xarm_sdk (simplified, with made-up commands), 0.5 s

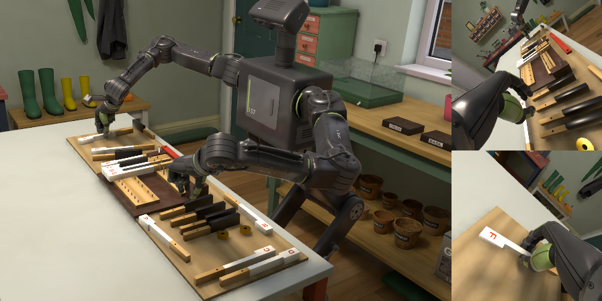R 465 -440 30, 0 -1 -100, 5 -100 1, 7, tips 15 35 124, 23 57 125, 6 58 125, -10 42 56, -22 42 51. L 506 253 120, 0 -23 -97, -8 97 -23, 19, tips 15 -30 124, 24 -64 126, 6 -64 126, -10 -40 66, -21 -39 60. Base. Camera 1024 1142 675, -53 -75 -40, -83 56 4
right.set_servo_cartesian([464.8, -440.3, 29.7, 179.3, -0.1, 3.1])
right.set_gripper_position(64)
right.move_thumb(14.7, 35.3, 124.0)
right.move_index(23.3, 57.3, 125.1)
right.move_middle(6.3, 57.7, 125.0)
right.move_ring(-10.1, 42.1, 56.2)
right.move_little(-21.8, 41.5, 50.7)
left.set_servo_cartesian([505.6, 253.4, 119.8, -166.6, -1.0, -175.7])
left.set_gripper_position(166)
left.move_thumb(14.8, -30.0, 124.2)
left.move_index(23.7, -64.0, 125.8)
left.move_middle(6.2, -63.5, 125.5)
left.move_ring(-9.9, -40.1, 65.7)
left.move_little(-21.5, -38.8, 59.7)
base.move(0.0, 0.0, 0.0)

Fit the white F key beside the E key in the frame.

right.set_servo_cartesian([468.3, -394.6, 108.0, 179.2, -0.2, 2.7])
right.set_gripper_position(0)
right.move_thumb(16.0, 47.7, 119.2)
right.move_index(22.7, 50.7, 123.4)
right.move_middle(5.9, 51.0, 122.1)
right.move_ring(-10.5, 41.7, 56.8)
right.move_little(-21.4, 41.5, 50.6)
left.set_servo_cartesian([505.3, 253.3, 120.0, -166.7, -1.0, -175.7])
left.set_gripper_position(163)
left.move_thumb(14.6, -29.9, 124.2)
left.move_index(23.9, -64.8, 125.8)
left.move_middle(6.3, -63.6, 125.5)
left.move_ring(-9.9, -40.2, 65.8)
left.move_little(-21.3, -38.7, 59.8)
